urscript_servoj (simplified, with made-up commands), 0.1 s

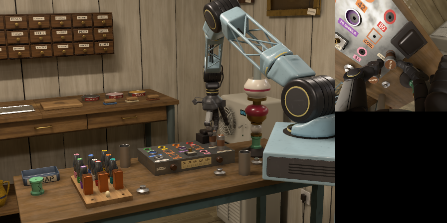R joints 37 54 -27 84 28 50 24, 513 -625 136, -1 0 -100, -13 -99 0, 33, tips 0 -31 175, 30 125 156, 0 25 181, -30 121 161. Torso joints 562. Base. Camera 45 1346 669, 33 -92 -21, -94 -33 -3
servoj([0.6401, 0.9443, -0.4778, 1.4598, 0.4971, 0.8639, 0.4228])
rq_move(200)
set_thumb([0.000, -0.031, 0.175])
set_index([0.030, 0.125, 0.156])
set_middle([0.000, 0.025, 0.181])
set_ring([-0.030, 0.121, 0.161])
set_torso([0.562])
set_base([0.000, 0.000, 0.0000])

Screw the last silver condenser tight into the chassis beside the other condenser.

servoj([0.6574, 0.9417, -0.4527, 1.4525, 0.4704, 0.8683, 0.3357])
rq_move(193)
set_thumb([0.000, -0.035, 0.175])
set_middle([0.000, 0.027, 0.180])
set_ring([-0.030, 0.119, 0.163])
set_base([0.000, 0.000, -0.0003])
